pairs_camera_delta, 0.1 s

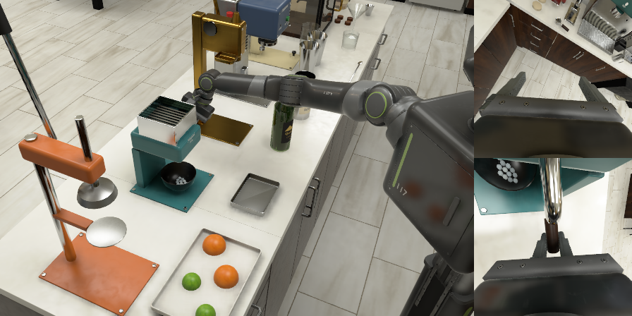R -181 -106 1583, -46 71 54, -83 -56 2, 21. L 331 407 304, -30 95 1, -95 -29 -10, 110. Camera 1972, 3 -76 -65

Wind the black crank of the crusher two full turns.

R: position x=-37 y=-36 z=-10 rotation rx=+2.2 ry=-2.8 rz=+3.4 grip=-21 | L: position x=-3 y=+0 z=+1
